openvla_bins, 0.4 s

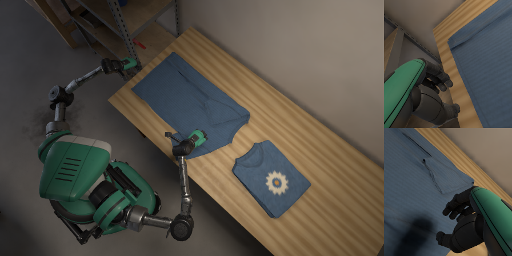R 19 59 1216, 6 25 97, 64 -75 15, 31, tips 15 24 124, 21 69 125, 4 70 125, -12 70 121, -28 73 109. L -331 -329 1344, 7 24 97, -66 74 -14, 32, tips 15 -23 124, 21 -71 125, 4 -71 125, -13 -71 122, -28 -73 109. Base. Camera 2077, 0 -31 -95

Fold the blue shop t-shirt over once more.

94 157 126 125 124 125 78 128 129 128 128 127 128 128 127 128 128 128 128 128 127 128 117 153 128 124 124 130 82 128 128 128 128 129 128 128 129 128 128 129 128 128 128 128 128 128 128
